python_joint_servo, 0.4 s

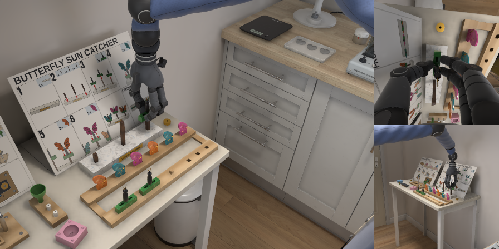R joints 102 6 -117 72 -69 21 -42, 888 54 99, -3 1 -100, -95 -32 3, 11, tips 0 -18 176, 15 16 177, -15 16 178. Torso joints 736. Base. Camera 10 489 844, 65 -43 -63, -52 -85 6
arm.servo_j([1.777, 0.108, -2.044, 1.252, -1.208, 0.358, -0.736])
arm.gripper.move(0.011)
arm.move_thumb(0.000, -0.018, 0.176)
arm.move_index(0.015, 0.016, 0.177)
arm.move_middle(-0.015, 0.016, 0.178)
torso.move(0.736)
base.move(0.000, 0.000, 0.000)

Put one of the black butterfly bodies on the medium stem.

arm.servo_j([1.773, 0.113, -2.041, 1.253, -1.203, 0.356, -0.731])
arm.gripper.move(0.000)
arm.move_thumb(0.000, -0.007, 0.172)
arm.move_index(0.015, 0.009, 0.175)
arm.move_middle(-0.015, 0.008, 0.175)
